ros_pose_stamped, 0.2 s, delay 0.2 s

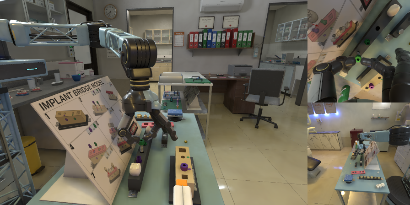R 762 -19 945, 0 0 -100, 77 64 0, 11, tips 0 -20 158, 30 108 169, 0 14 160, -30 108 170. Camera 917 -481 1224, -23 93 -29, 97 23 -1
pose: {position: {x: 0.7620, y: -0.0192, z: 0.9450}, orientation: {x: 0.426, y: 0.905, z: -0.002, w: 0.001}}
gripper: {position: 0.0109}
thumb: {thumb_x: 0.0000, thumb_y: -0.0197, thumb_z: 0.1580}
index: {index_x: 0.0303, index_y: 0.1079, index_z: 0.1693}
middle: {middle_x: 0.0000, middle_y: 0.0145, middle_z: 0.1602}
ring: {ring_x: -0.0303, ring_y: 0.1075, ring_z: 0.1698}

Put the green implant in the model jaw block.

pose: {position: {x: 0.7747, y: -0.0205, z: 0.9620}, orientation: {x: 0.353, y: 0.936, z: -0.002, w: 0.001}}
gripper: {position: 0.0000}
thumb: {thumb_x: 0.0000, thumb_y: -0.0110, thumb_z: 0.1537}
index: {index_x: 0.0303, index_y: 0.0990, index_z: 0.1743}
middle: {middle_x: 0.0000, middle_y: 0.0020, middle_z: 0.1537}
ring: {ring_x: -0.0303, ring_y: 0.0995, ring_z: 0.1745}
